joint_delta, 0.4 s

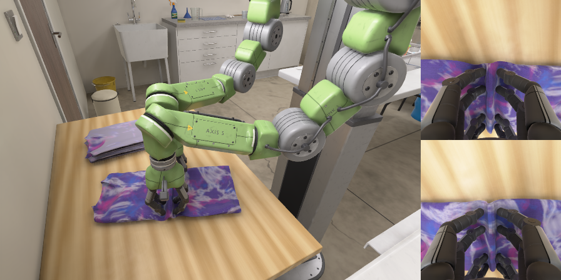R joints -28 -13 50 62 138 121 -2, 434 -13 18, 1 0 -100, -98 21 -1, 22, tips 19 -19 147, 18 18 147, -18 19 146, -18 -19 146. L joints -14 -7 32 78 46 -129 -131, 459 102 18, 0 0 -100, 98 -21 0, 18, tips 19 17 146, 18 -17 146, -18 -17 146, -18 17 146. Torso joints 754. Base. Camera 493 528 518, -27 -78 -57, -95 32 1

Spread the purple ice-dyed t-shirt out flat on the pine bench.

R500500498500502497501478t500523490i500469485m500468485r500531485 L501500498499499502498482t500485494i500522491m500523491r500477491 B500500500
